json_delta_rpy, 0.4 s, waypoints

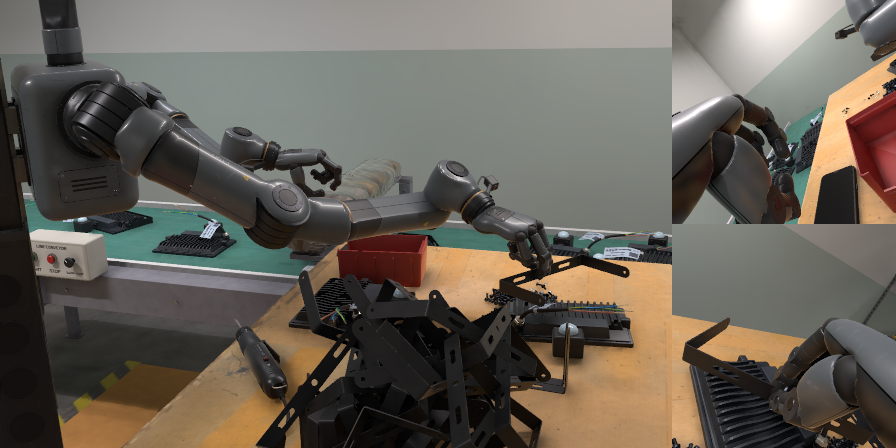R 741 -445 94, 31 -29 -90, 13 -93 34, 0, tips 18 41 122, 24 53 124, 6 52 124, -14 43 56. L 559 31 152, 49 -23 -84, -76 36 -54, 6, tips 17 -30 107, 25 -62 109, 6 -44 75, -13 -40 67. Camera -106 -1465 591, 39 87 -30, 91 -42 -4

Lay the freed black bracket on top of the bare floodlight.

{"right": {"position": {"x": -6.3, "y": -0.6, "z": -37.3}, "rotation": {"roll": 0.3, "pitch": 0.2, "yaw": 1.4}, "thumb": {"thumb_x": 2.6, "thumb_y": 23.8, "thumb_z": -11.7}, "index": {"index_x": -1.0, "index_y": -15.4, "index_z": -6.9}, "middle": {"middle_x": 0.0, "middle_y": -10.2, "middle_z": -5.6}, "ring": {"ring_x": 0.1, "ring_y": -0.2, "ring_z": 0.1}}, "left": {"position": {"x": 0.0, "y": -0.1, "z": -0.2}, "thumb": {"thumb_x": 0.0, "thumb_y": 0.6, "thumb_z": 0.1}, "index": {"index_x": 0.1, "index_y": -0.1, "index_z": 0.0}, "middle": {"middle_x": 0.0, "middle_y": 0.0, "middle_z": 0.1}, "ring": {"ring_x": -0.1, "ring_y": -0.3, "ring_z": -0.2}}}
